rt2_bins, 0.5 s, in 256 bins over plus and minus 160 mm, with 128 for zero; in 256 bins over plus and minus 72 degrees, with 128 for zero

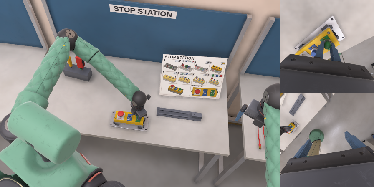R 605 -533 648, 0 0 -100, 0 -100 0, 110. L 618 11 95, 0 0 -100, -36 -93 0, 21. Base. Camera 1 -429 1525, 45 31 -84, 59 -80 2

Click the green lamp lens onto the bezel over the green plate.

0 127 128 128 128 128 128 0 128 128 117 128 128 128 230 128 128 128
